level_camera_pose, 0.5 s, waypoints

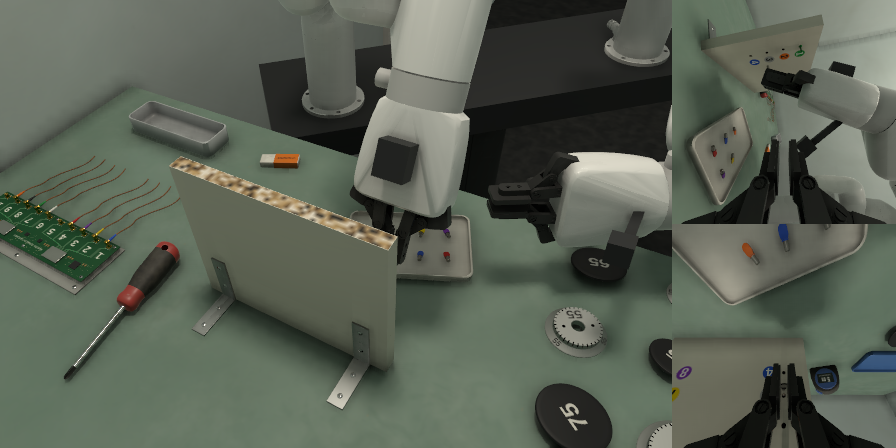R 33 425 391, -23 89 -39, 86 0 -51, 7. L 173 423 446, -100 0 2, 0 -99 17, 10. Camera 1339, -4 71 71, 100 6 0
R508606348477589461586500449007 L543606361400500502500401517010

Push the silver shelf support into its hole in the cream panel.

R506606344479589460586497450000 L543606361400500502500402517010
